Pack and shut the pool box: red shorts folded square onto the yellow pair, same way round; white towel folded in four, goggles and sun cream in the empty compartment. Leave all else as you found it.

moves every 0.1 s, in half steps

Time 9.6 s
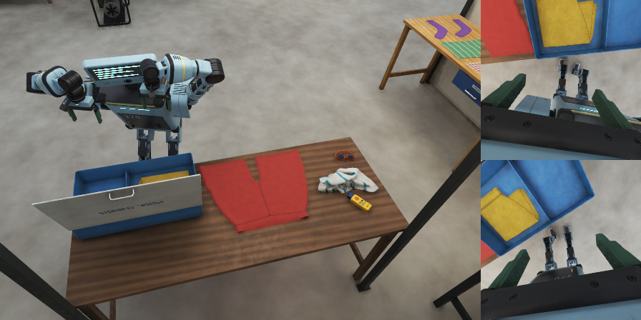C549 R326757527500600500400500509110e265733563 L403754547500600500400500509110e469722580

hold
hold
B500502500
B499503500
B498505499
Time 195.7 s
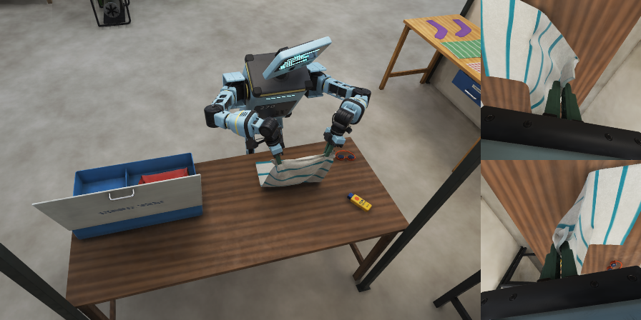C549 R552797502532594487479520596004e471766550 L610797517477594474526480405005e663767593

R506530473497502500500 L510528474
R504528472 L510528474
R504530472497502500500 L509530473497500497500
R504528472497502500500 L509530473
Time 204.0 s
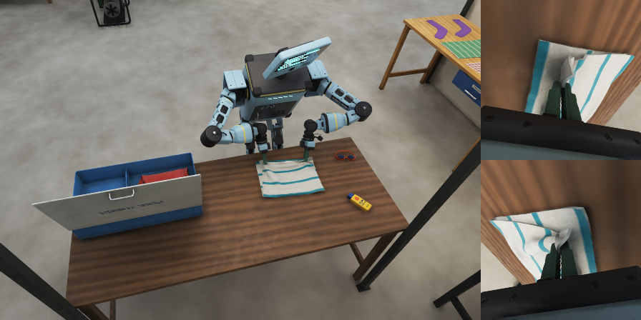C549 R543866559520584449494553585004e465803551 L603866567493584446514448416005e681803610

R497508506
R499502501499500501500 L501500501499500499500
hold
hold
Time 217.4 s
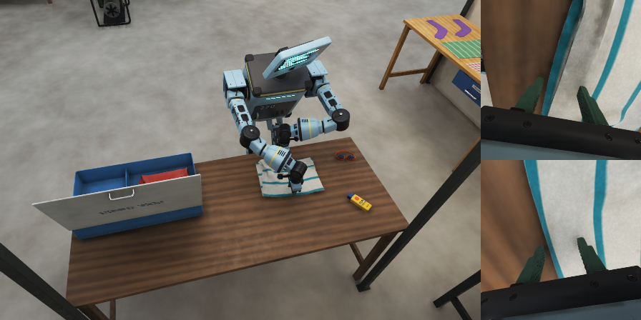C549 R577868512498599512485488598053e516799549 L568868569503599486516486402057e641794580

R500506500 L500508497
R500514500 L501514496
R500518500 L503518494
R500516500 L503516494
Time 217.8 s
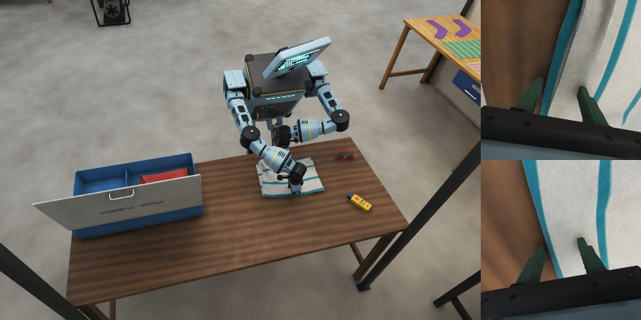C549 R577871512498599512485488598053e516801549 L568871568503599486516486402057e641795580

R500510500 L500510497
L500504500500500500497
hold
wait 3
R500504500 L500504500
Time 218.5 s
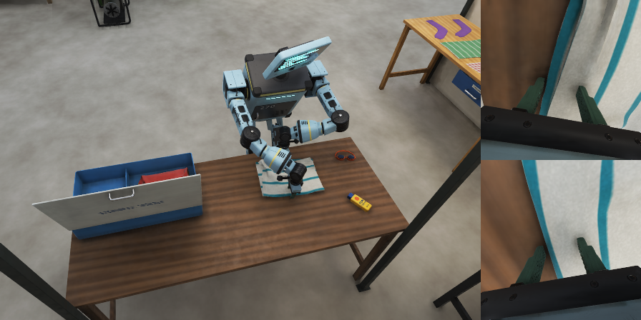C549 R577872512498599512485488598053e517801549 L568872568502599487516486402054e641796580

R500506500500500500495 L500508500500500500496
R500506503 L500508497
R499506504500500500493 L501506490500500500493
R497506506 L502506489
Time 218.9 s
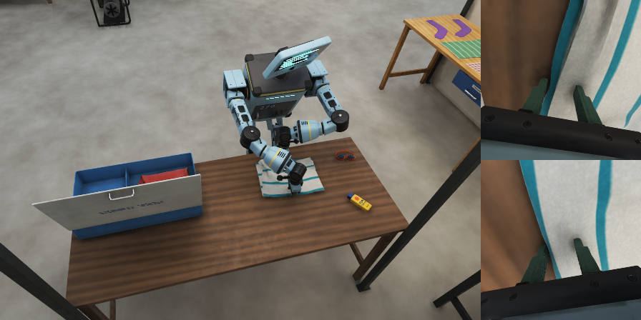C549 R577872513498599512485488598043e516801549 L568872568502599487515487402044e641796580

R497506506500500500493 L504506487497500500493
R499506507 L502506486
R499506507500500500494 L501504490499500499494
R499506507 L502506486
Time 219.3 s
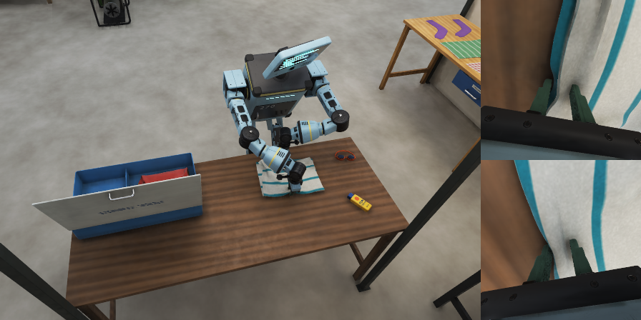C549 R577872515498599512485488598030e515801549 L569872566502599487515486402031e641796580

R497506506500500500494 L501504490500500500494
R499506507 L502504489
R499506507500500500494 L502504491500498500494
R498506509 L502504491
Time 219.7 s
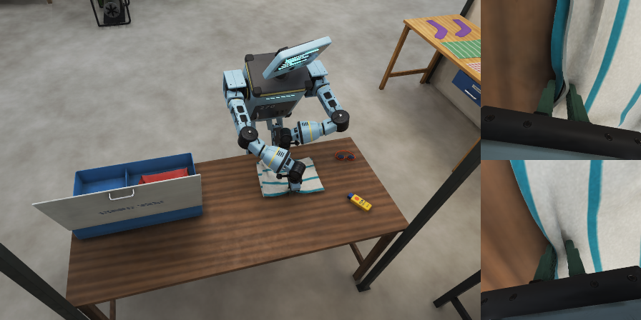C549 R577872516498599512485488598018e513801548 L569872564502599486516486402019e641796580

R499508507500500500494 L502506491500500500493
R499508507 L502506491
R499508507500500500493 L502506491500500500494
L502506491
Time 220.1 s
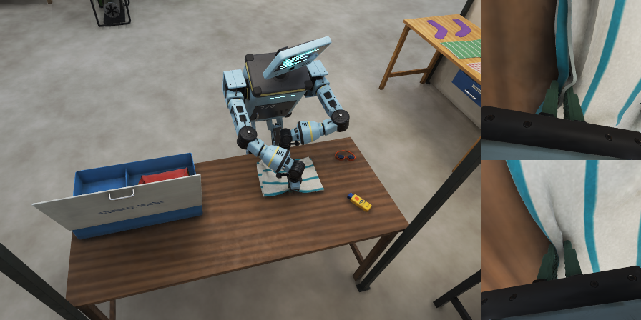C549 R577872517498599512485488598012e512801548 L569872563502599486516486402010e641796580

R499508504500500500494 L503508494501500499495
R499508504501500501494 L501508496501500499495
R497510503501500501495
R499510501500500500495
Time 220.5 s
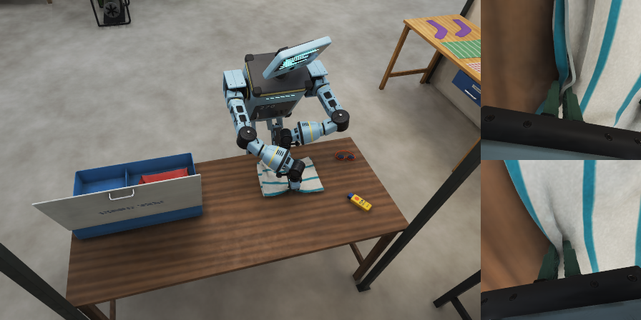C549 R577872518498599512485488598010e512801548 L569871562502599486515486402008e641796580

R499510501500500500495
hold
hold
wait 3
R499496501 L501496499500500500500e501490499
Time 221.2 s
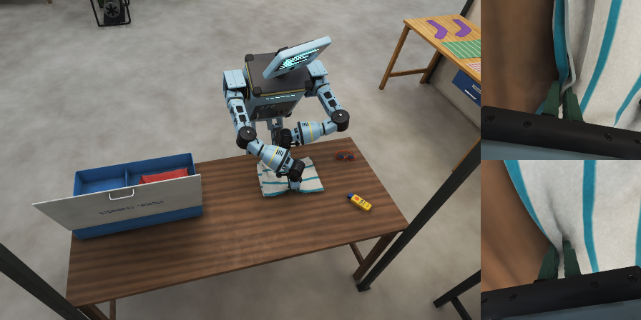C549 R577871518498599511485489598010e511801548 L569871562502599486515486402007e641796580

R499482501 L501482499
R500474500 L500476497497500500500
R500470500503500500500 L497470500
R500468500 L499466501497500500500
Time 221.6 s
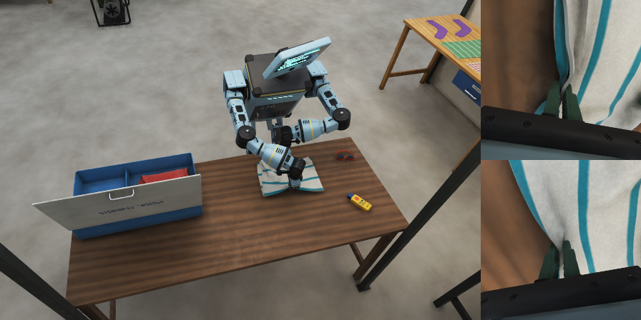C549 R576866518498599512485487598009e510798547 L569865562502599485516485402007e642792580

R501468499 L500466500496500499500
R500468500 L500468500
R500468500 L500470500
R500468500 L500468500497500500500
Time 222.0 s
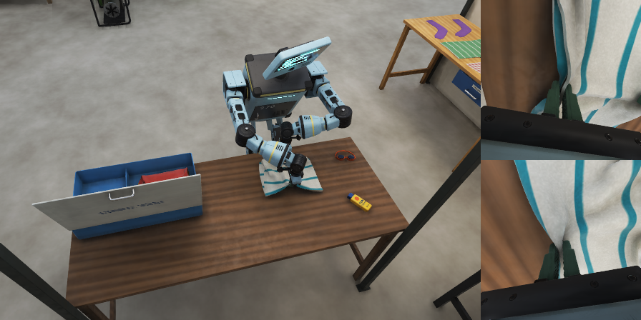C549 R577859518498599512485487598009e510795547 L569859562503599483515483403007e642788580

R500470500501500501500 L500468500496500499500
R499470499 L500468500
R501468499 L500468500497500500500
R500468500 L500470500497500500500
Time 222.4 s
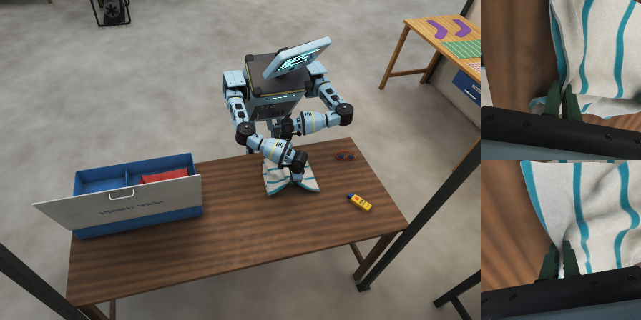C549 R577852517498599513485487598009e510791546 L569852562503598481515480403007e643784580

R500472500 L500470500
R500482500 L500482500499500499500
R500494500
hold
L500500500
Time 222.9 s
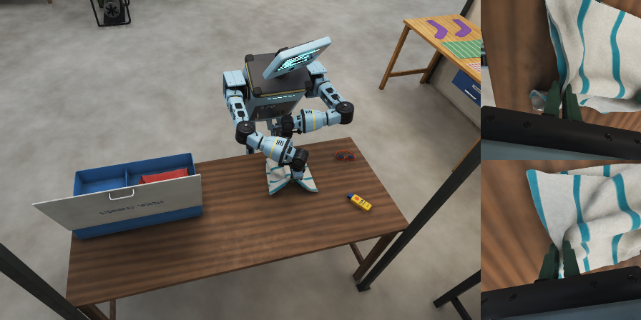C549 R577849517498599513485487598009e509789546 L569848562504598480515480403006e643782580

hold
hold
R500480500 L497478500497500500500
R499458501501498499500 L496458502497498500500e496468502
R497448500 L494448503497498500500
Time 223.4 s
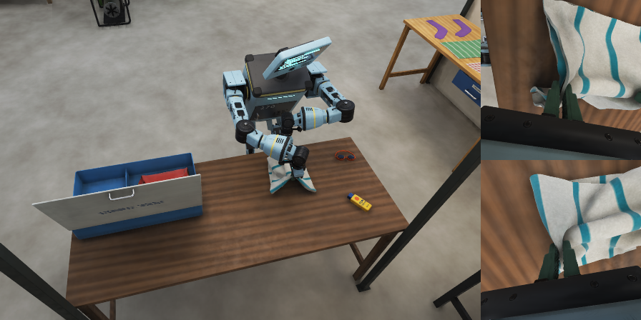C549 R576843517498599513484487598009e509787546 L569843563504598479516479404006e643778581

R496450502501498501500 L493450502497498500500
R499452501501498501500 L493450502
R499450501500498500500 L493450502499498499500
R496450502500498500500 L493452502499498499500
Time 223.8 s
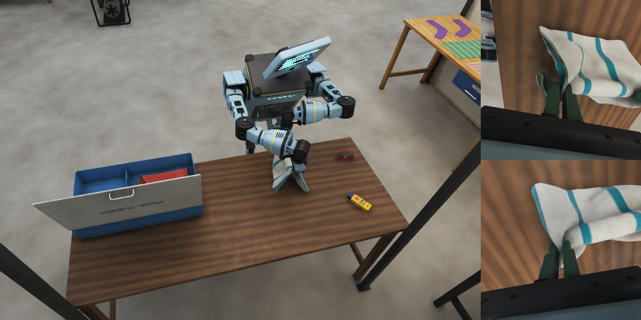C549 R576832518498599513483487598009e509782546 L567832563504597478517477404006e642772581

R496450502500498500500 L492450503497498500500
R496452502500498500500e497468503 L492450503497498500500
R496450502500496500500 L492450503499496499500
R494450503 L490452502499496499500
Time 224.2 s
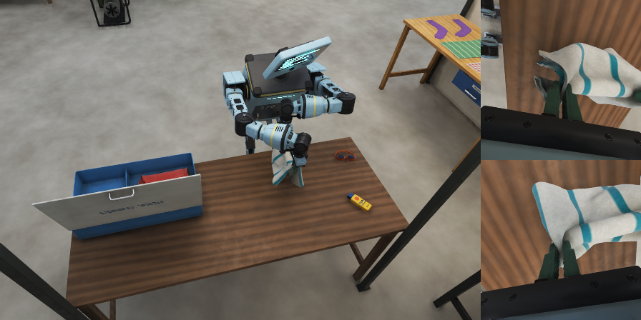C549 R575821518497599513480487597009e508775547 L565821564505597477519476405006e640766582

R494452503 L490452502
R493450502500498500500 L490450502497498500500
R493452502 L490450502
R493452502499498501500 L490452502499498499500
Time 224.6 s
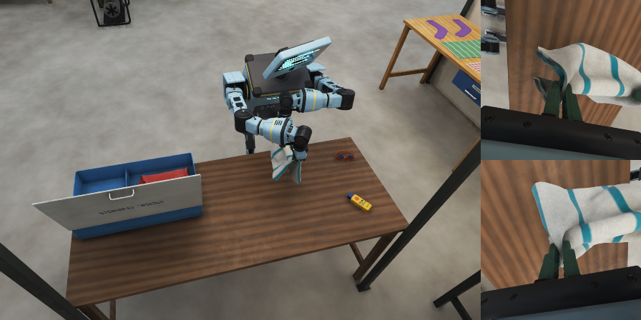C549 R573811519497599513480487597009e507770547 L563810564505597476520475405006e638760583

R493452502 L487452502500498500500
R493450502500496500500 L487452502500496500500
R492450503e496466507 L487450502e485466511
R492450503499498499500e495458512 L486452503499498499500
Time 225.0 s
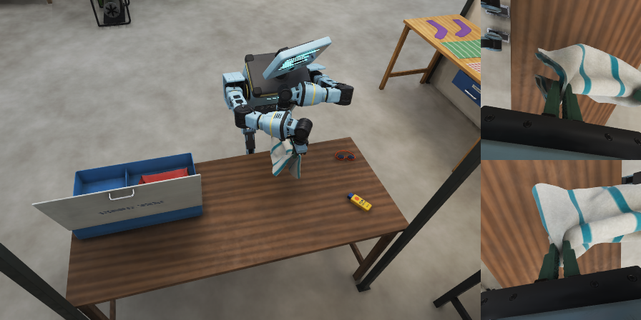C549 R572800519497599512478487597009e507764549 L561800565506597476522475406006e634754584

R489452503e496460510 L486450503497498500500
R489452503500498500500e496464513 L486452503
R490454502500496500500e498464514 L487454502500496500500
R494472503e499476510 L492472500
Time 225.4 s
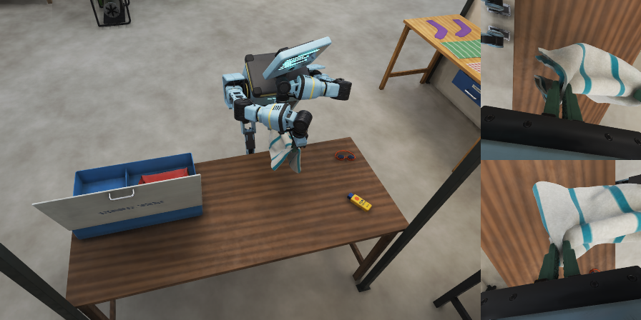C549 R570790520497599512476488596009e507756551 L558790566506597476524475406006e631749586

hold
L500500500
L500500500497500500500
hold
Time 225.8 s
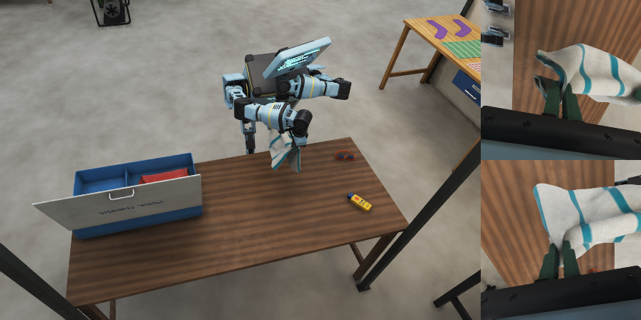C549 R569790520497599512476488596009e507754552 L557790566506597475524474406006e630748586

R500500500
hold
hold
B500499500
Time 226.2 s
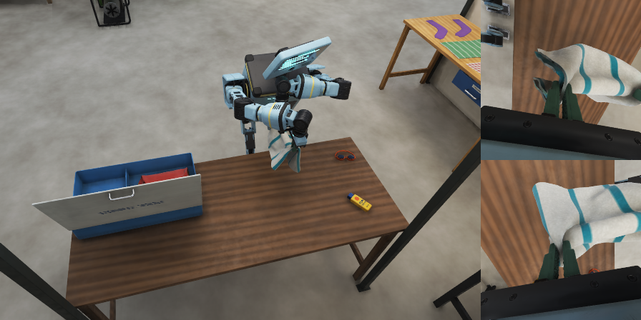C549 R569790520497599512476488596009e507754552 L557790566506597475524474406006e630748586

B500498500
L500500500 B500496500
B500494500
B500493500
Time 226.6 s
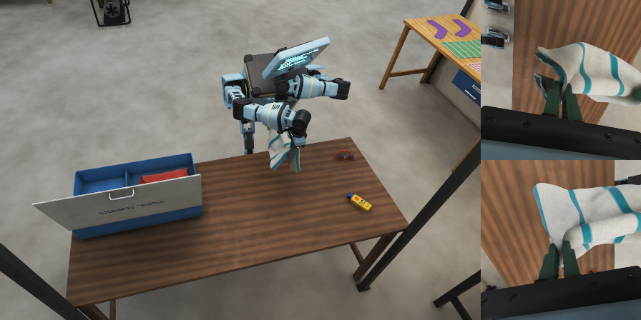C549 R568790520497599512476488596009e505754552 L556790565506597475524474406006e629748586

B500492500
B500490500
B500489500
B500488500
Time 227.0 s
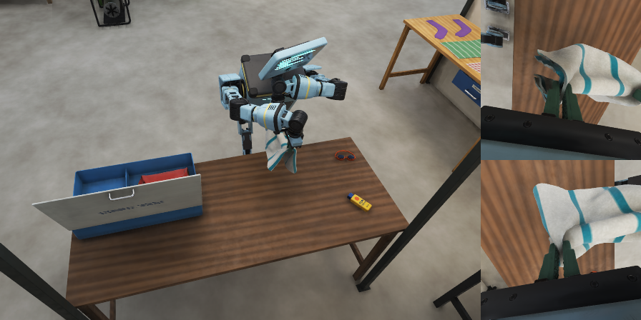C549 R563790518497599512476488596009e501754551 L551790564506597475524474406006e625748585

B500486500
B500484500
B500483500
B500482500
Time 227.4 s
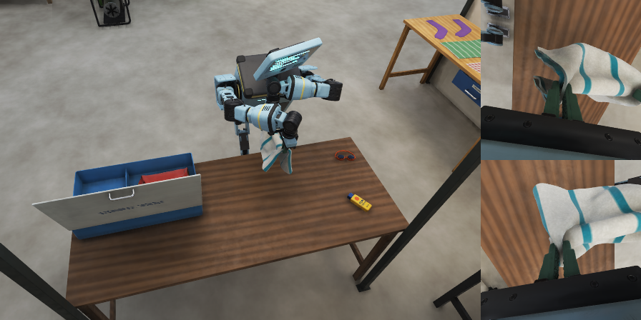C549 R557790517497599512476488596009e495754549 L545790562506597475524474406006e618748583

B499481500
B499480500
L499500501500500500500 B500478500
B500476500
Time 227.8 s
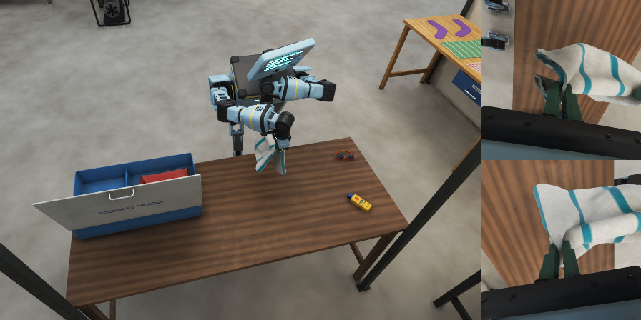C549 R548790515497599512476488596009e486754547 L536790560506597475523474406006e610748581

B500475501
B500474501
B500474500
B500472500
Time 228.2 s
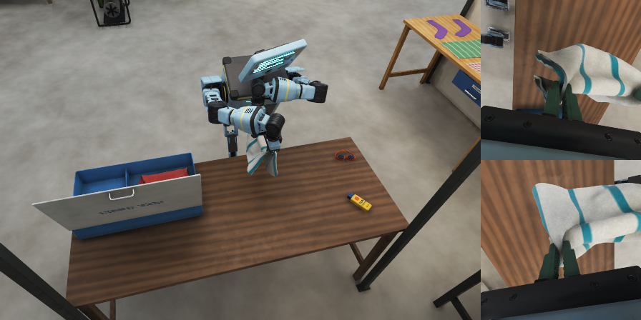C549 R537790512497599512476488596009e476754544 L525790558506597475524474406006e599748579

B500471500
B499470500
B499470500
B500468500
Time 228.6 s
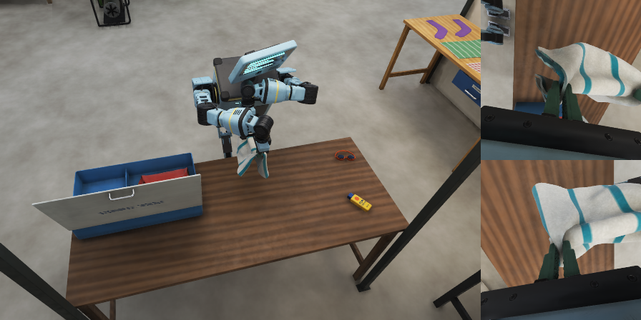C549 R524790509497599512476488596009e463754541 L512790555506597475524474406006e587748576

B500467500
L500500497 B500466500
B500465500
B499465500
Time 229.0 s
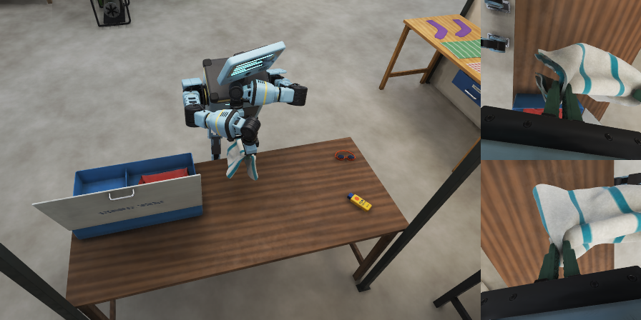C549 R510790505497599512476488596009e449754537 L498790551506597475524474406006e572748572

B499464500
B500463500
B500462501
L499500499 B500462501
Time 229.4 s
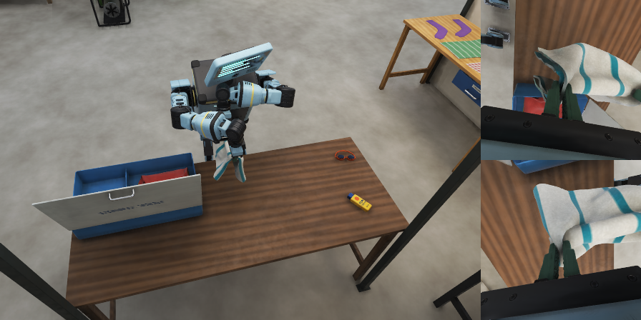C549 R494790501497599512475488596009e433754534 L482790547506597475524474406006e557748568

B500462500
B499461500
B499460500
B500460500
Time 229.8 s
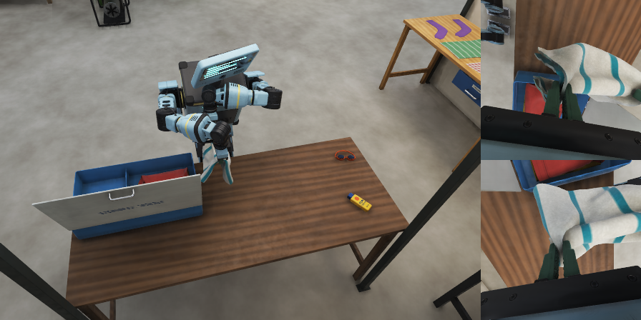C549 R478790497497599512476488596009e417754530 L466790543506597475524474406006e541748565

B500459500
B500459500
B499459500
B499459500
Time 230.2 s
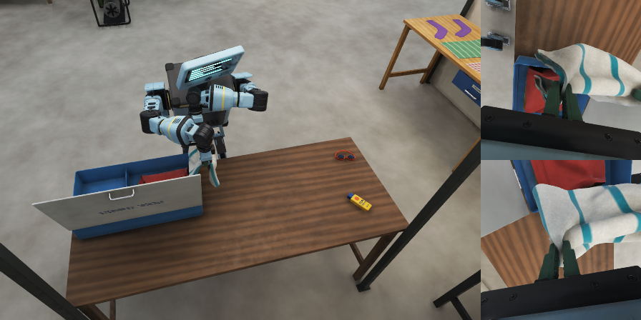C549 R461790493497599512476488596009e400754525 L449790539506597475524474406006e523748560

B500459501
B500459501
B500458500
B499458500
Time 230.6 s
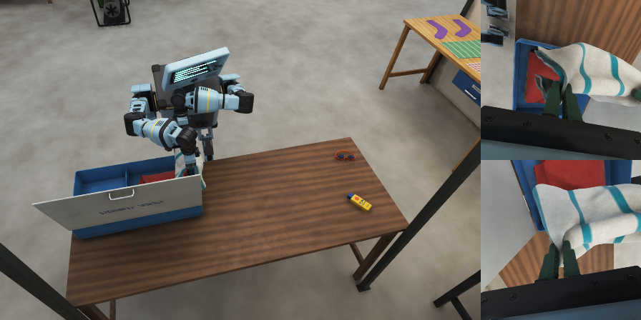C549 R443790489497599512475488596009e382754521 L431790534506597475524474406006e506748556

B499459500
B500459500
B500459500
B500459500
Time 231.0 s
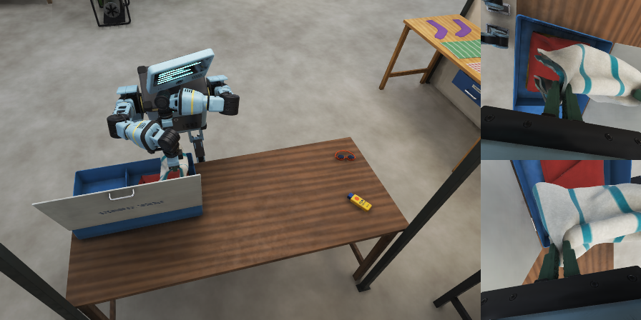C549 R426790484497599512475488596009e365754517 L414790530506597475524474406006e489748552

B499459500
B499460500
B500460500
B500460500
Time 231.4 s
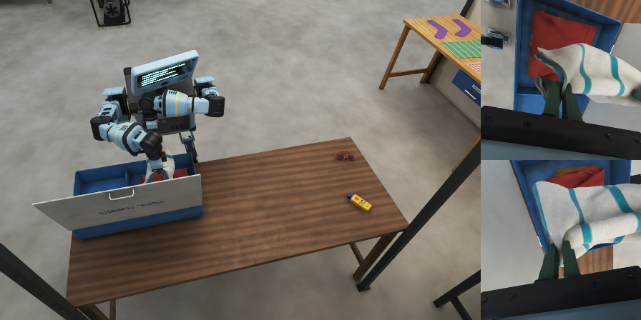C549 R409790480497599512475488596009e348754512 L397790526506597475524474406006e471748547

B500461501
B500462501
B499462500
B499462500
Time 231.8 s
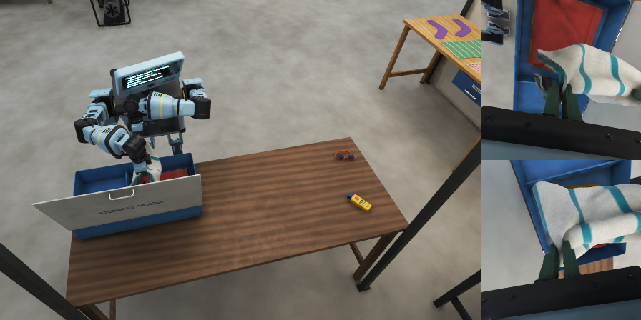C549 R393790476497599512475488596009e332754508 L381790522506597475524474406006e455748543

B500463500
B500464500
B500464500
B500465500
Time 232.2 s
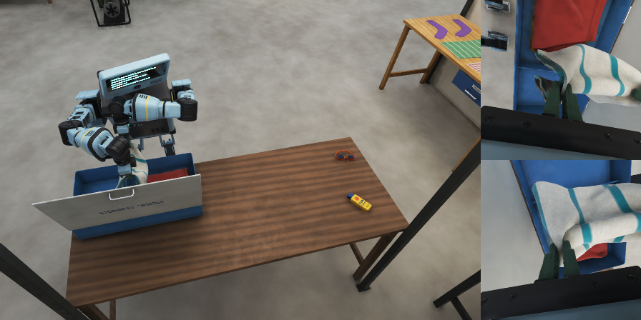C549 R378790472497599512475488596009e316754504 L366790518506597475524474406006e440748539

B499466500
B499467500
B500468500
B500469500
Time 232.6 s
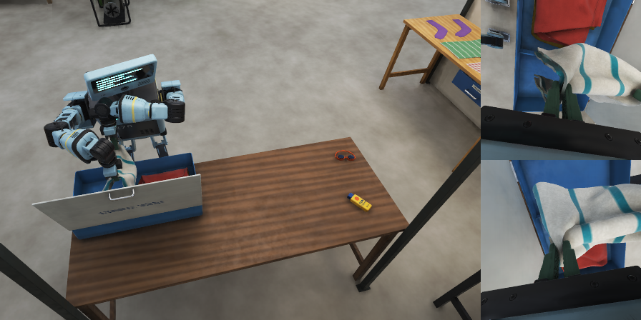C549 R364790469497599512475488596009e302754501 L352790514507597475524474406006e426748536

B500470501
B500471501
B500472500
B499473500
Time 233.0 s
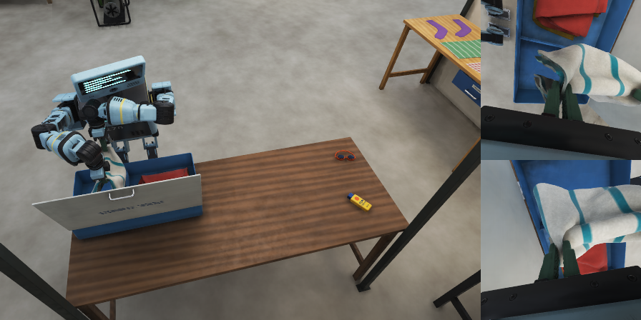C549 R352790466497599512475488596009e290754497 L340790511507597475524474406006e414748533

B499474500
B500475500
B500476500
B500478500
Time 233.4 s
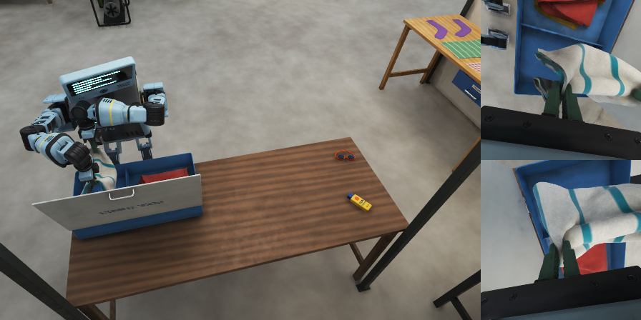C549 R341790463497599512475488596009e280754495 L329790508507597475524474406006e403748530

B500480500
B500481500
B500482500
B500483500
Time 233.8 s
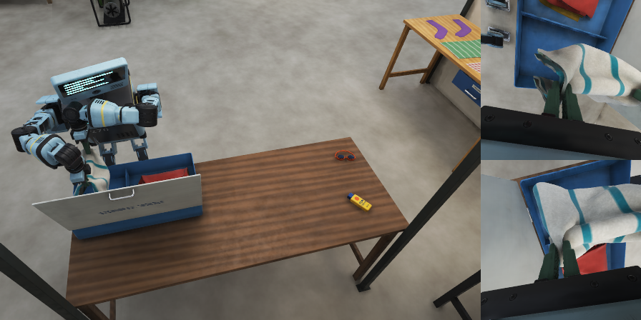C549 R334790461497599512475488596009e271754493 L321790507507597475524474406006e395748528

B500484500
B500485500
B499487500
B499489500
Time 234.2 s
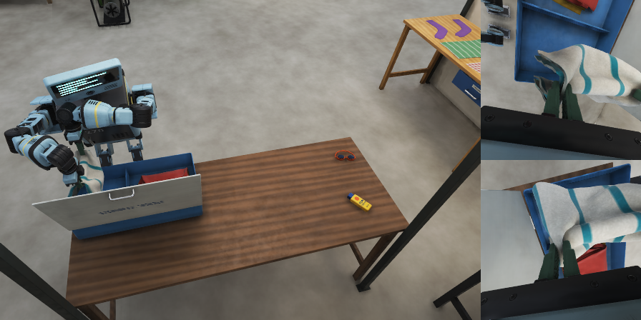C549 R328790460497599512475488596009e265754491 L315790505507597475524474406006e388748527

B500490500
B500491500
B500493500
B500494500
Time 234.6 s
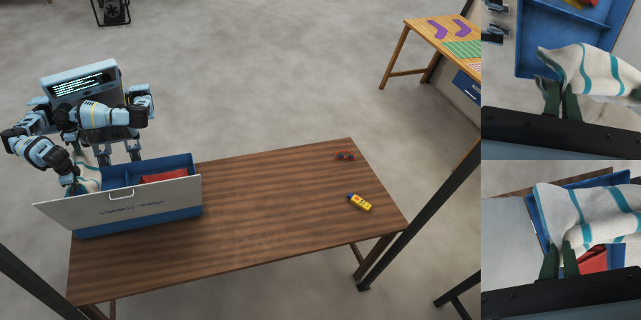C549 R324790459497599512475488596009e261754490 L312790504507597475524474406006e385748526

B500496500
B500497500
hold
hold
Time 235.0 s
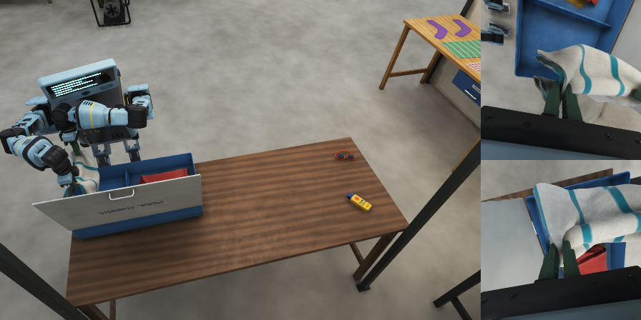C549 R323790458497599512475488596009e260754490 L311790504507597475524474406006e383748525

hold
hold
hold
hold
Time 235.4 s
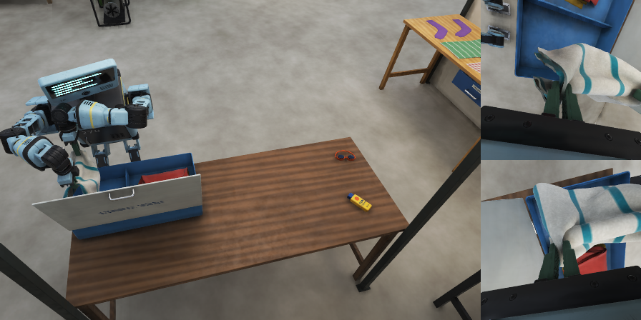C549 R323790458497599512475488596009e260754490 L311790504507597475524474406006e383748525

hold
hold
hold
hold
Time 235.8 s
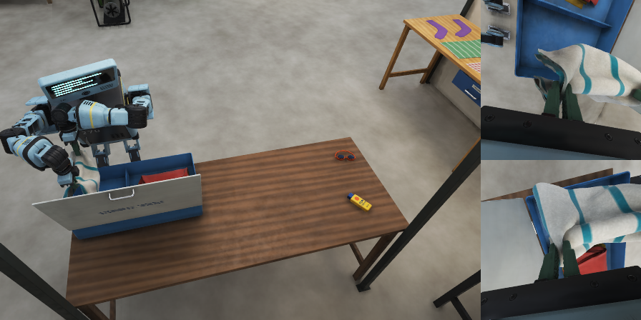C549 R323790458497599512475488596009e260754490 L311790504507597475524474406006e383748525

hold
hold
hold
hold
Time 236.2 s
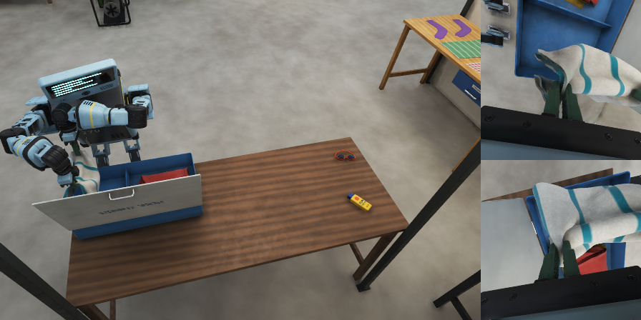C549 R323790458497599512475488596009e260754490 L311790504507597475524474406006e383748525

hold
hold
hold
hold
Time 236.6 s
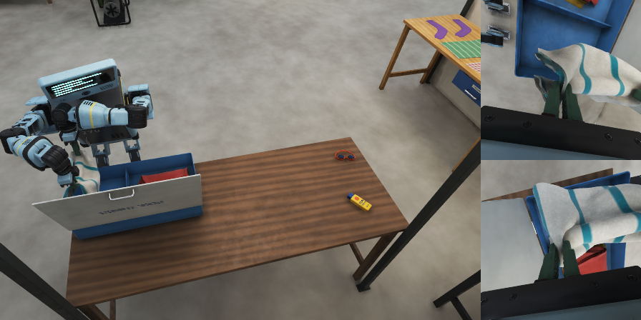C549 R323790458497599512475488596009e260754490 L311790504507597475524474406006e383748525

hold
R484500496499500504500 L484500496500500503500
R467500494497500506500e477488501 L467500494500500508500
R460500493497500506500e472480504 L460502493500502508500
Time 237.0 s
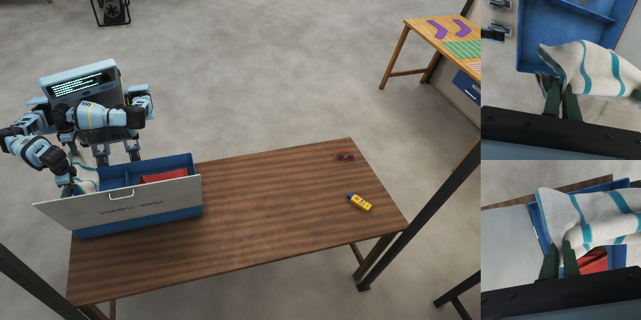C549 R319790458494599510476489596009e258753490 L307790503503597475525476406006e381749525

R460502493499500507500e476486502 L460502493500502508500
R463502493498498509500 L463502493500500508500
R466502493498498509500 L466502493500500511500
R466502493498500509500 L466504493500502511500
